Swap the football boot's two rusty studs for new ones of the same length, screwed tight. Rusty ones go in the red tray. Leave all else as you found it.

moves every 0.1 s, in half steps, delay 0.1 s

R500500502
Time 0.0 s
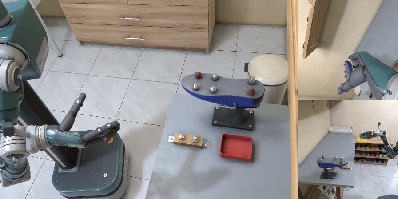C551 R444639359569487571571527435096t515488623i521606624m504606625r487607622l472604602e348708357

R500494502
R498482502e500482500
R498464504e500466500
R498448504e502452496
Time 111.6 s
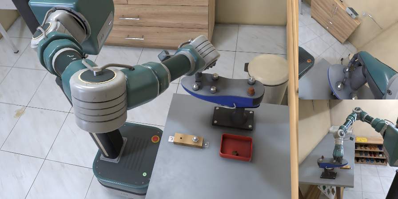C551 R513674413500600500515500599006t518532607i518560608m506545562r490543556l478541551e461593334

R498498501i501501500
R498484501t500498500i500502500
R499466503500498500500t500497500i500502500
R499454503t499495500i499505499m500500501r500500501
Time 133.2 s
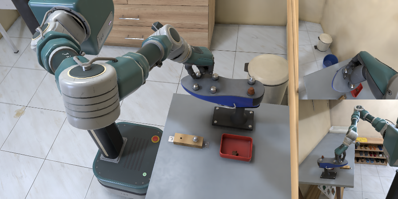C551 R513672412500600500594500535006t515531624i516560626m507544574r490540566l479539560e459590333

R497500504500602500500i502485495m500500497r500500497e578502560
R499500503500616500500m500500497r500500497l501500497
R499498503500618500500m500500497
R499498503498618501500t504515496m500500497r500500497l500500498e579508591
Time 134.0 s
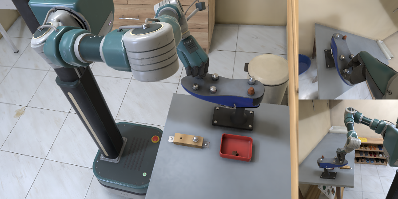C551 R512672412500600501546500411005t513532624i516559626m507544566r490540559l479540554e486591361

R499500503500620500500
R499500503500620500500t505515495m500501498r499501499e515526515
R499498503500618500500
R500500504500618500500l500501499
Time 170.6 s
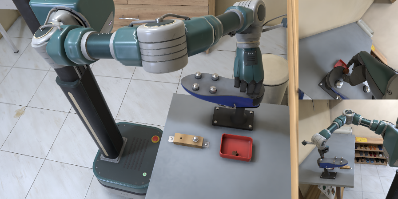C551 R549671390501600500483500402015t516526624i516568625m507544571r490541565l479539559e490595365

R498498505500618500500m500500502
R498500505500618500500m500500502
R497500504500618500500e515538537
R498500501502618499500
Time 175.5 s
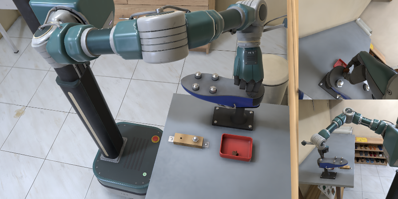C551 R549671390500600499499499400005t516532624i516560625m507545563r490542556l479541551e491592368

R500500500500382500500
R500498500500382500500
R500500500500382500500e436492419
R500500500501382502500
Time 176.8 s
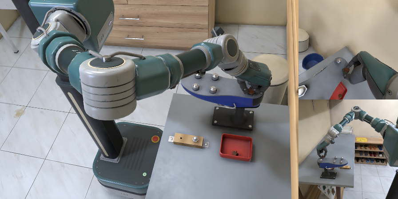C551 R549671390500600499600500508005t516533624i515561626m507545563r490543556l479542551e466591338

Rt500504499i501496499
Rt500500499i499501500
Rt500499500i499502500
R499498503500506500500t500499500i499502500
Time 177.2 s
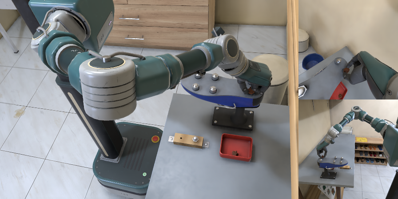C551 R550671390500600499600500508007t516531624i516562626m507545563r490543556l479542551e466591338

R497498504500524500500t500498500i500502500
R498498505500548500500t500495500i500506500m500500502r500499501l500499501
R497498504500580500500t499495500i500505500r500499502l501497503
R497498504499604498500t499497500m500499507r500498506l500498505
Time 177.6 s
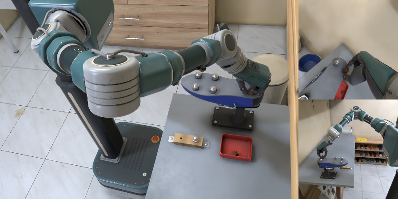C551 R549671389500600500599500485012t516528624i515566626m507545564r490543556l478541551e468591339

R498498505499616498500m499500506r500499504
R498500505499618498500m499499504r500499507l500500503
R497498504500618500500m500500502r500499505l500501503
R496498502498618501500m500500502e560516581
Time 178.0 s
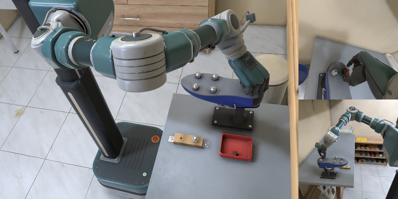C551 R549671390501600500560500420015t515526624i515568626m506544570r490541563l478539556e480591351

R497498504498618501500m500500502l500500502
R497500504500620500500m500500502
R496500505500620500500m500500502l500500501
R497500504500618500500m500500502l501500501
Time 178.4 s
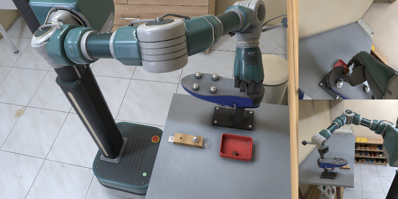C551 R549671390501600500482500402015t515526624i515568626m506544572r490540565l478539558e490595366

R498500505500616500500m500500502
R498500505500618500500
R497500504500618500500e518542538
R496500502500618500500e510528527
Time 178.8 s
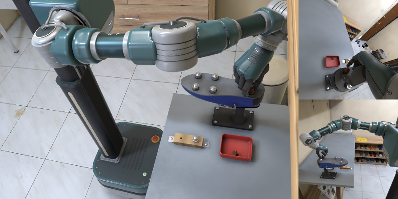C551 R549671390500600499416500446015t515526624i515568626m506543574r490540566l479539559e496605375

R498498501501616497500
R499498503501616497500
R498500501501618497500
R497500499500618500500
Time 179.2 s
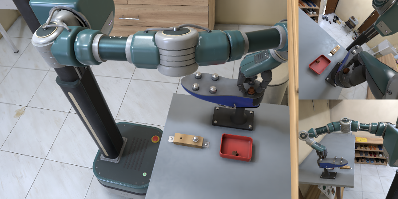C551 R550671390500600499403501523015t515526624i515568626m506544574r490540566l479539559e497610376

R497498499502618499500
R496498502501618497500e446486395
R497498504501618497500
R497498504501618497500
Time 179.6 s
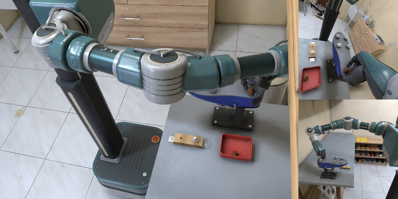C551 R550671390500600499450501587015t515526624i515568626m506544574r490540566l479539559e489610358

R499498503501618497500
R497498504500614496500e424460427
R497496504502596495500
R496496505503572496500
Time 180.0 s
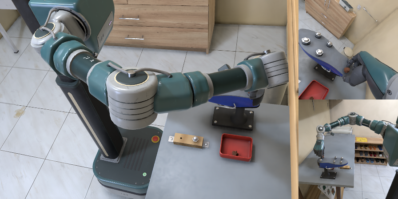C551 R550671390499600499527501596015t515526624i515568626m506544574r490540566l479539559e474603341

R497498504501540497500
hold
hold
hold
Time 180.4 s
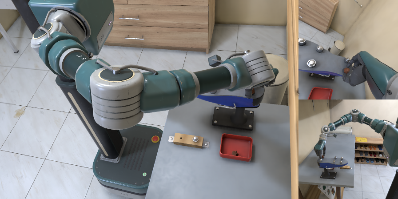C551 R550671390500600500550500587015t515526624i515568626m506544574r490540566l479539559e468597337

hold
hold
R497498504500502500500t500502501i500496500
R499498503500504500500t500504501i500494500
Rt500504500i500494500
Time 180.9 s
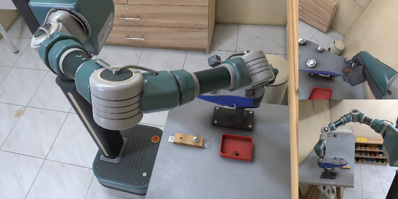C551 R550671390500600500551500586013t515527625i515567626m506544574r490540566l479539559e468597337

R499500503t499506500i500494500
R497500504500498500500t500506500i501494500
R497500504500494500500t500505500i500498500
R497500504500476500500t501503499i501495499
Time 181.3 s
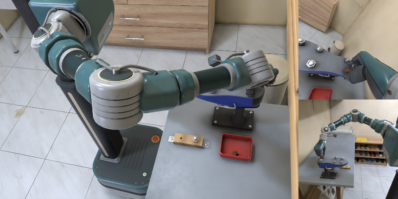C551 R550671390500600500551500586006t515531625i515562626m506544574r490540566l479539559e468597337

R497500504498452501500t501508497i502490497m500500498r500500499l500500499
R499500503498422501500t501513495i503484494m500500497r500500497l500500497
R499500503498402501500t501514495i503483494
R497500504500392500500m500500497r500500497
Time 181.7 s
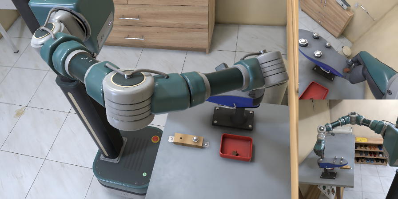C551 R550671390500600499514501599004t516533624i516561626m507544572r490540564l479540557e473603340

R497498504500390500500m500500497r500500497l501501498
R496498502499388503500m500500497l501501498
R496498502496388502500m500500497r500500497l500501498
R496498502496390502500
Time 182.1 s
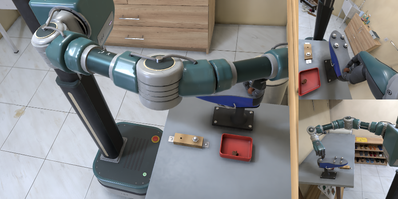C551 R550671390501600500442500582004t516533624i517561626m507544569r491540561l479540555e487610355

R496498502498390501500m500500497r499500497l500500498
R496498502498390501500e535496590
R496498502497388499500m500500497r500501498l500501498
R496498500496388500500
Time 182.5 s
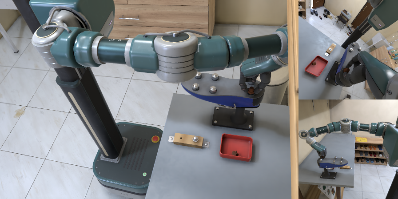C551 R550671390500600501402500520004t516533624i517560626m507544565r490540558l479541553e496611373

R496498500496388500500
R497498499498390501500i501485495m500501498r499501499l500500499
R497498499498390501500e488454491
R498498501498390501500
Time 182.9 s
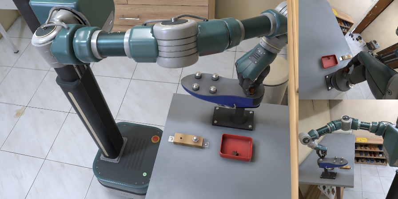C551 R549671390500600500416500446005t516532624i516560626m507545563r490541557l478542552e497605377

R498498501498390501500r500502499
R498498501500390500500
R498498501500390500500
R498498501500390500500
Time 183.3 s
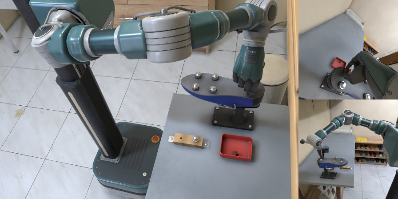C551 R549671390500600499476500403005t516532624i516560626m507545562r490543556l478541551e493595371

R498498501498392501500e461466444
R498498501500392500500
R498498501500394500500
R498500501500408500500
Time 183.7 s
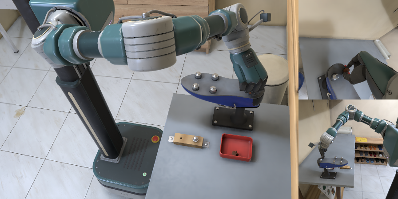C551 R549671390500600499549499413005t516532624i516560626m507545562r490543556l478541551e485588360

R499498503500430500500
R499496503500462500500
R499494503500486500500
R499490503
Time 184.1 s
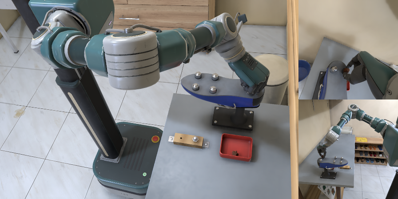C551 R549671390500600499581499441005t516532624i516560626m507545562r490543556l478541551e477587350

R499486503
R498482501e494486501
R498480501
R499480503
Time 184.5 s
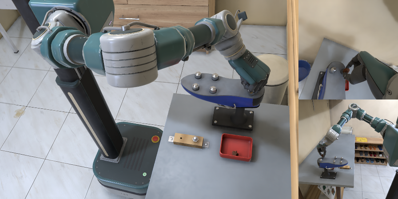C551 R549668390501600499581499441005t516532624i516560626m507545562r490543556l478541551e476585350

R499484503
R499490503
hold
hold
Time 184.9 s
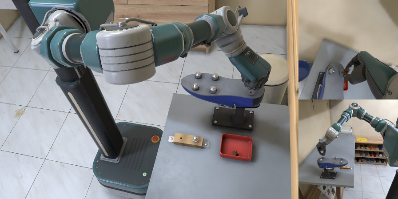C551 R549665390500600499581499441005t516532624i516560626m507545562r490543556l478541551e475583350

R495490498501498493500
R489480492499492485500
R482480480496486472500
R479492473493480465500
R473516462492470464500e441550425
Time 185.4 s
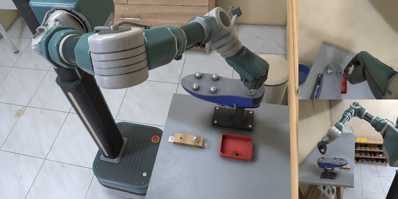C551 R548663388510599498583491445005t515532624i516560626m507545562r490543556l478541551e471583346

R468540454489462467500e427590407
R468568449491458484500e418612408
R473584453496458500500e423610428
R482596462502460512500e434598449
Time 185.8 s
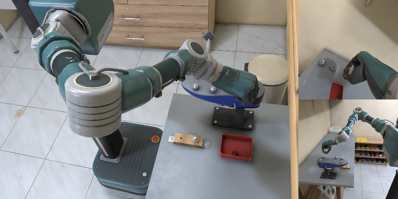C551 R543669379530595497590471467005t515532624i516560626m507545562r490543556l478541551e457597330

R487600471510464518500e451578468
R491600475516470521500e467560481
R494590481520476521500e490536494
R497576486520482516500e503528501
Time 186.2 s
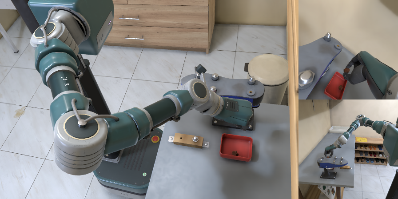C551 R540689372519598509598482489005t515532624i516560626m507545562r490543556l478541551e447613323

R498560492518488513500e508518502
R496550497514492509500
R499532498510496506500
R498516501
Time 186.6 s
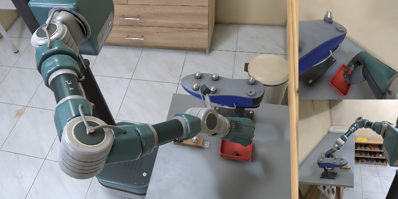C551 R539703370508597522600492497005t515532624i516560626m507545562r490543556l478541551e448617323

hold
hold
hold
R499512503500498500500
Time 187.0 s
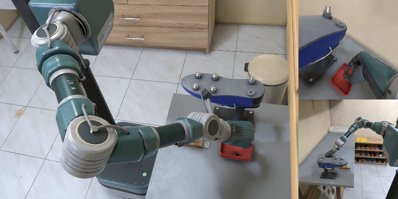C551 R539705370507597524600494498005t515532624i516560626m507545562r490543556l478541551e449617324

R498526501
R498542501
R498544501
R497540504
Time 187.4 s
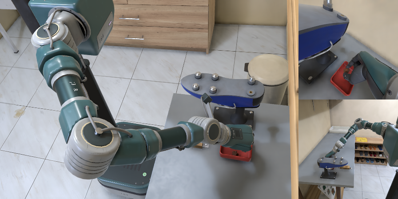C551 R539711370506597525600494499005t515532624i516560626m507545562r490543556l478541551e450620324

R499528503
R499516503
hold
hold
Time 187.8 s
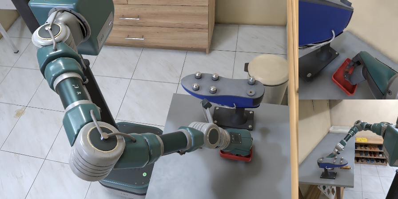C551 R539716370506597525600494499005t515532624i516560626m507545562r490543556l478541551e451625325

hold
Rt500507498i501493498
Rt500499500i500499500
R499498503500502500500i500501500
R499496503t500499500i500502500
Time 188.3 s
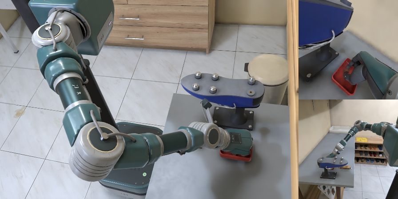C551 R539716370506597525600494499007t515531624i515561626m507545562r490543556l478541551e451625325

R497482504t501499500i500502500
R495466503499498498500t500497500i499503500
R489454506493496495500t500494500i499506499m500499504r500498504l500500502
R478452510483496489500t500496500l500499503
